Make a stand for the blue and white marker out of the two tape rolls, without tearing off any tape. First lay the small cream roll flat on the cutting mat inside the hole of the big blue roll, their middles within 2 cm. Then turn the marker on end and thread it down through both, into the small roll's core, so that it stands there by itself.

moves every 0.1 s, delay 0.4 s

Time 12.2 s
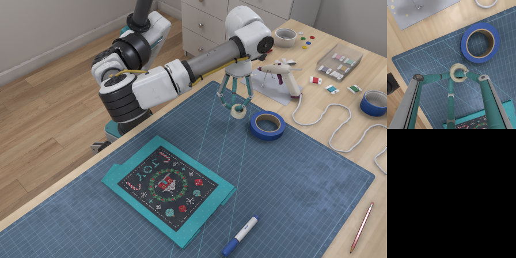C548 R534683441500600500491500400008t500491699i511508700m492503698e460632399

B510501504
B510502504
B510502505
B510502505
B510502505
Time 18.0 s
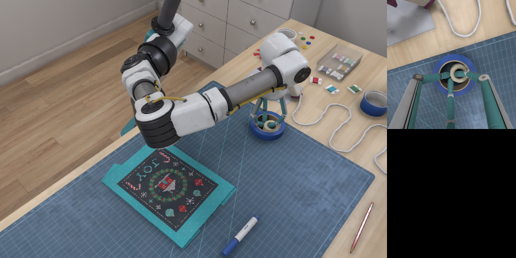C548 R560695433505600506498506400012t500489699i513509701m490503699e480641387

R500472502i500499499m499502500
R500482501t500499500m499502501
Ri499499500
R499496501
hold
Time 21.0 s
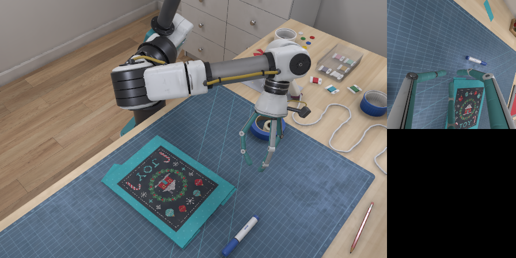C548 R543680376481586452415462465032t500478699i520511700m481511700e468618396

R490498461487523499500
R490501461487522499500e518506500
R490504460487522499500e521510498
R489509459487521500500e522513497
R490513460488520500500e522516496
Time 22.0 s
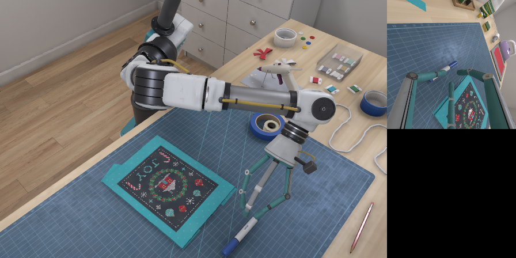C548 R533683343450568447414461532032t500478699i520511700m481511700e480622397

hold
hold
hold
hold
R498502500
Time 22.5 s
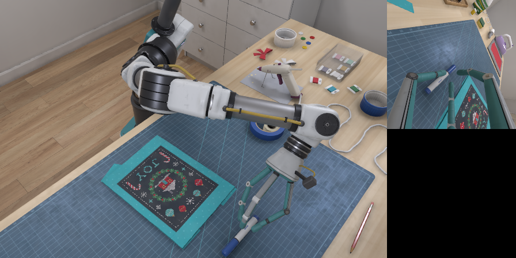C548 R532684341448567447415462536032t500478699i520511700m481511700e482623396

R496507499
R494515497
R493520497
R494522497
R495520497
R496515499
R497509500
R498504501
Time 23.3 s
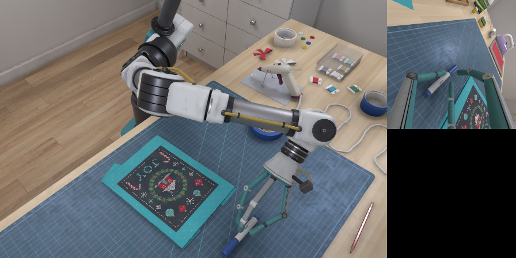C548 R530689340448567447415462536032t500478699i520511700m481511700e481625394

hold
hold
hold
R500499502t500502500i497498500m503499500
Rt500508500i495497500m505497500
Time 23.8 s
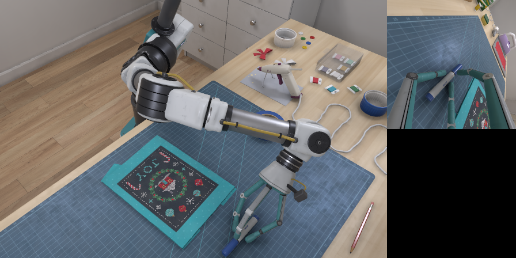C548 R529695339448567447415462536032t500478699i520511700m481511700e480627393

R500500502t500505500m505497500
Rt500505500i495497500m505497500
R500500502t500501500i499499499m502499499
Rt500505499i494497498m506496498
Rt500505498i494497498m507495497
R500498502t500506498i494497498
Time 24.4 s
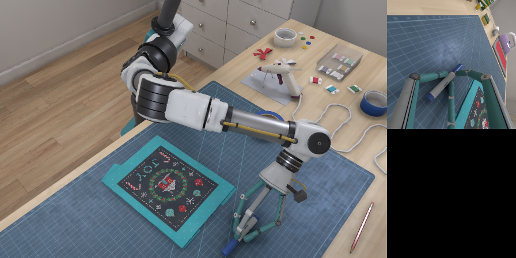C548 R529695339448567447415462536021t500484699i515509700m486508700e480627393

R500493502i497498499m506494498
R500488504500501498500
R502480510501503495500m506493498
R504475518503504492500i499499500
R508474528505507487500e492496500
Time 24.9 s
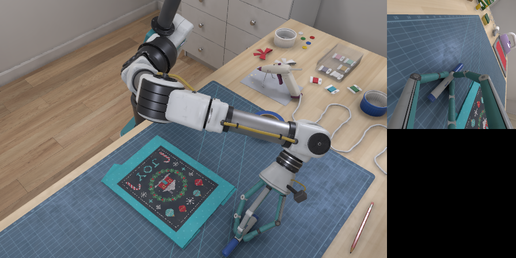C548 R530696339448567447415462536014t500486699i509506698m488508699e481627393

R510476537506509483500e488498498
R511478542507510480500m505492497
R512479544508511479500
R512479545508511478500
R512480546508511478500
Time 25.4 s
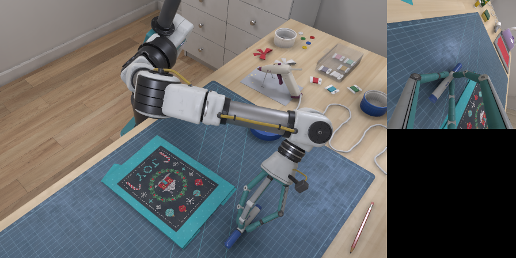C548 R532688345453574452413470540013t500486699i509505698m488508700e477624394

R511481546508511478500e480494500
R511482546508511479500
R511483546509511479500
R511484546509511479500
R511484546509511478500
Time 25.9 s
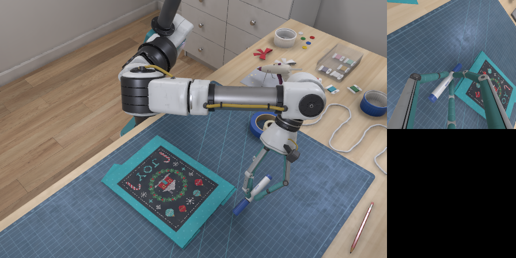C548 R539682364472590466414492551013t500485699i509505698m488507700e468622394

R511484546508511478500
R511485546508511478500
R511487546508511478500e478512492
R511490546509511478500
R510493547509511478500
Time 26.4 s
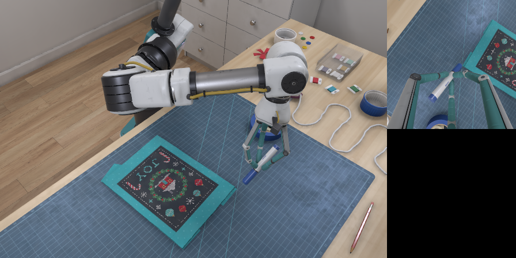C548 R545676383497598479424511564013t500485699i509505698m488507700e459621393

R510496547509510478500
R511499547509510479500
R511501547508510479500
R511502547508511479500
R511502547508510478500e485514494
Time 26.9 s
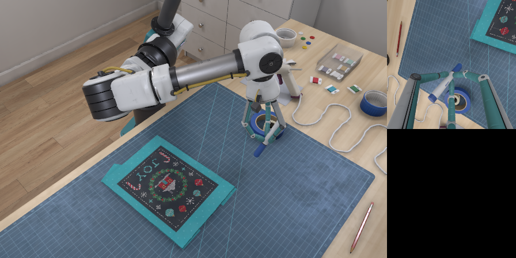C548 R552672402525596488441525577013t500485699i509505698m488507700e449625391

R510502544508510479500
R508502536507508484500i499501500
R505501526505505489500
R503500516503503493500
hold
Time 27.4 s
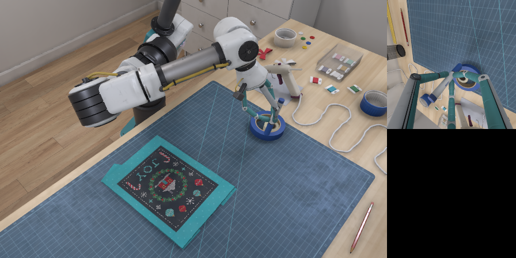C548 R559672421552585491462532587013t500485699i509505698m488507700e443628390

R501499504
hold
hold
hold
Ri500499500
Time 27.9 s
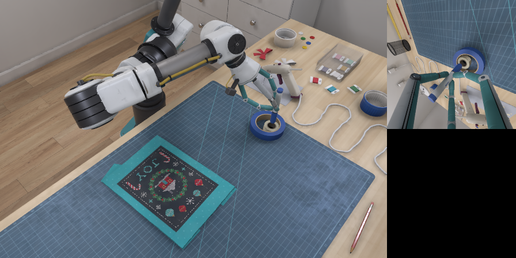C548 R562672429562578492473531591013t500485699i508506698m488508700e441628390

hold
R499501501
R500505501501500501500
R500511501501500502500
R501516501
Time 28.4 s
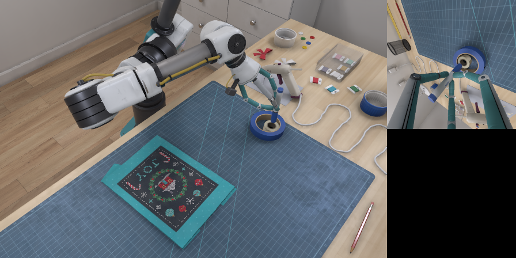C548 R562672430562578492473531591013t500485699i509505698m488508700e442628390

R500520501
R500520501500500501500
R499517501
R500512501
R499507502
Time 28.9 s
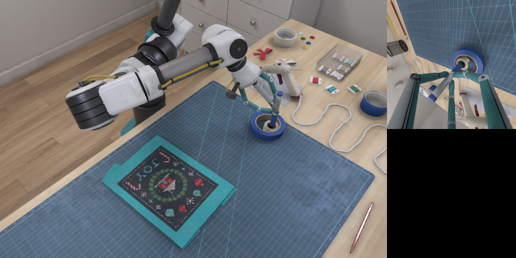C548 R562677429561579493472530591013t500485699i509505698m488508700e442629390

hold
hold
hold
Rt500504499m504495498
R499499501t500501500m501498500
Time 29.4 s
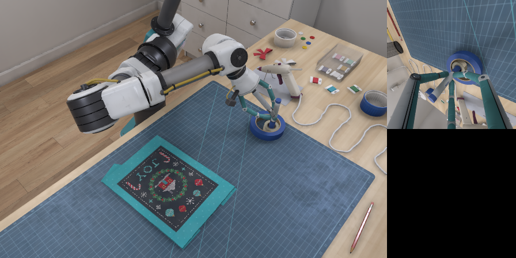C548 R562683429561579493472530591013t500485699i509505698m488508700e442630389

R498499501t500499500i501500500m499500500
R497499502t500499500i501501500m499501500
R495498502t500498500i502501500m499501500
R491496503t500498500i503502500m498501500
R482492503500500499500t500495500i507504501m495503500
R473487504500500498500t500489500i512507501m490505500e477520495
R463479505500500496500t500485500i515509501m487507500e466528494
R456470506499500493500t500483500i516509500m486508499e460534495
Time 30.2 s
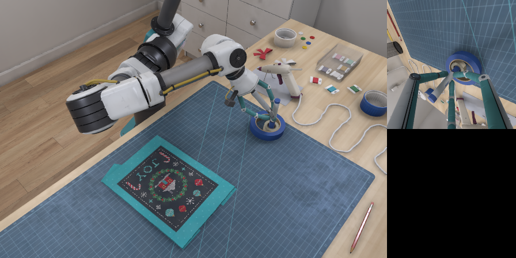C548 R561683429561579493472530591019t500482699i511506698m486509700e441631389

R453464507499500491500t500487500i513507500m488507499e459539496
R454462507499500490500t500493500m493504500
R463468505499500491500i504502500
R473476504499500494500
R485486503
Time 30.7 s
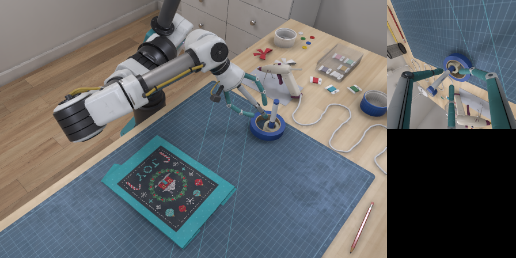C548 R547673431566574492474532591063t500461699i532518699m467519699e428641388

R493493503
R498497502
hold
R500498501500500499500
hold
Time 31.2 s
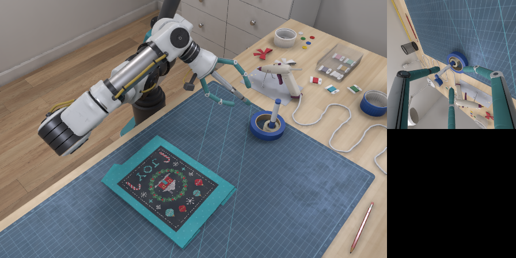C548 R537664432572568492477535591070t500459699i536520699m464521700e421649388

hold
hold
hold
R499499502
hold
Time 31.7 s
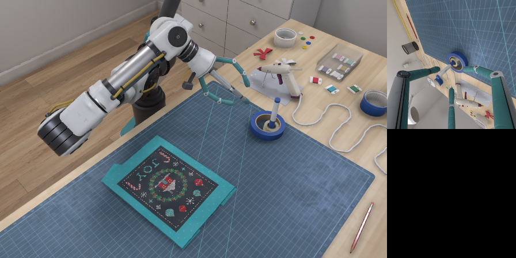C548 R536664432573568492477535591070t500459699i536520699m464521700e420649388

hold
hold
hold
hold
hold
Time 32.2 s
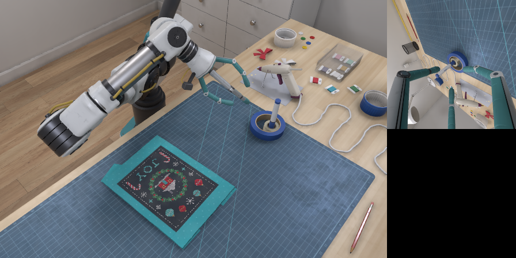C548 R536664432573568492477535591070t500459699i536520699m464521700e420649388

hold
hold
hold
hold
hold
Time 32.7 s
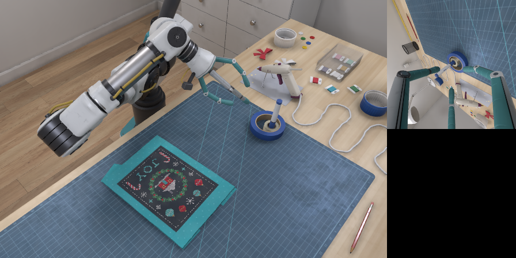C548 R536664432573568492477535591070t500459699i536520699m464521700e420649388

hold
hold
hold
hold
hold
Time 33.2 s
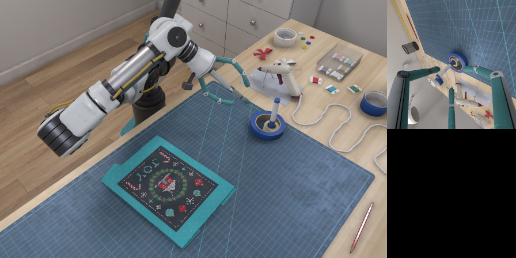C548 R536664432573568492477535591070t500459699i536520699m464521700e420649388

hold
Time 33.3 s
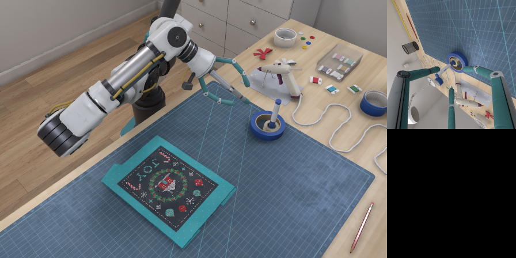C548 R536664432573568492477535591070t500459699i536520699m464521700e420649388

hold
hold
hold
hold
hold
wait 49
done
